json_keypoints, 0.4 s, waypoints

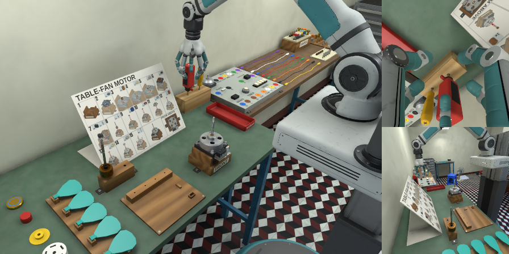R 696 -54 233, 0 0 -100, 98 -19 0, 66, tips 0 -41 147, 39 -13 147, 24 33 147, -24 33 147, -39 -13 147. Base. Camera -83 823 761, 54 -62 -57, -73 -68 4
{"arm": {"points": [696.2, -54.3, 353.3, 653.6, -46.2, 233.5, 737.7, -62.5, 233.2], "thumb": [0.0, -40.5, 146.9], "index": [38.6, -12.7, 146.7], "middle": [23.9, 33.2, 146.7], "ring": [-24.0, 33.3, 146.8], "little": [-38.7, -13.0, 147.1]}, "base": [0.0, 0.0, 0.000]}

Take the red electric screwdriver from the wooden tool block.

{"arm": {"points": [711.1, -69.0, 366.4, 668.6, -60.9, 246.5, 752.9, -77.2, 246.2], "thumb": [0.0, -40.6, 146.9], "index": [38.5, -13.0, 146.7], "middle": [23.9, 33.3, 146.6], "ring": [-24.0, 33.5, 146.8], "little": [-38.8, -13.1, 147.0]}, "base": [0.4, -0.1, 0.000]}
